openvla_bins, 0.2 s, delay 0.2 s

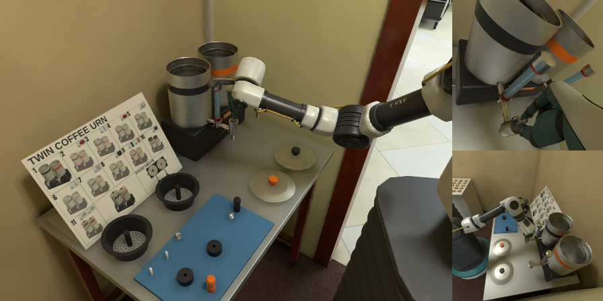R 25 -123 1121, -1 77 64, -23 -62 75, 0, tips 15 35 124, 16 54 126, 7 44 68, -10 41 61, -22 40 55. Base. Camera 833, 1 -77 -64

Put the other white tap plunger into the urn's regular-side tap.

128 128 128 128 128 128 39 128 124 128 127 134 127 128 128 131 128 128 129 128 127 130 128 128 128
